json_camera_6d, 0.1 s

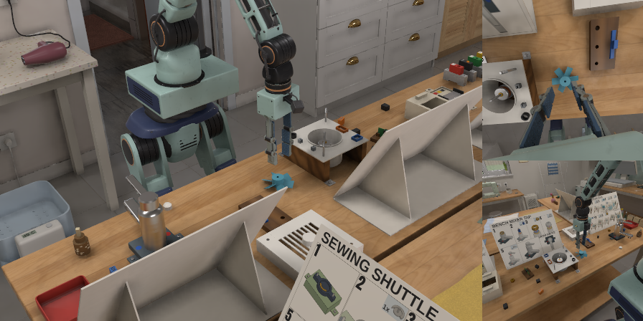R 99 -22 1549, 5 84 54, -69 42 -59, 43. Base. Camera 921, -5 -84 -54
{"arm": {"position": [0.099, -0.022, 1.549], "rotation": [0.721, 0.344, -0.601, -0.691, 0.425, -0.586], "gripper": 0.043}, "base": [0.000, 0.000, 0.000]}

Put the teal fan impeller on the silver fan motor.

{"arm": {"position": [0.095, 0.001, 1.559], "rotation": [0.722, 0.344, -0.600, -0.690, 0.420, -0.589], "gripper": 0.043}, "base": [0.000, 0.000, 0.000]}
